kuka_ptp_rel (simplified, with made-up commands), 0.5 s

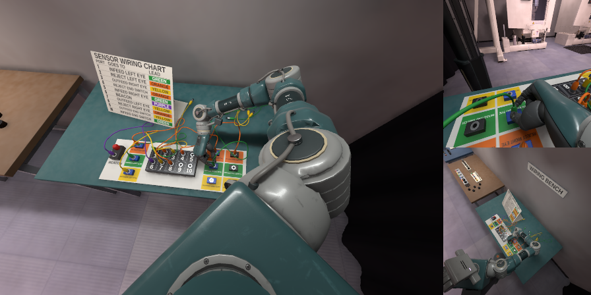R joints 52 56 -91 90 -58 75 112, 295 -181 55, -61 -3 -79, -13 99 6, 1, tips 14 35 124, 16 58 126, 6 45 62, -10 43 56, -22 42 51. Torso joints 855. Base. Head -44 64. Camera 96 -47 695, 32 -30 -90, -70 -72 0

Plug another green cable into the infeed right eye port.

PTP_REL {A1 0.52, A2 0.77, A3 0.16, A4 1.61, A5 -0.06, A6 0.02, A7 1.06}
GRIP(0.0)
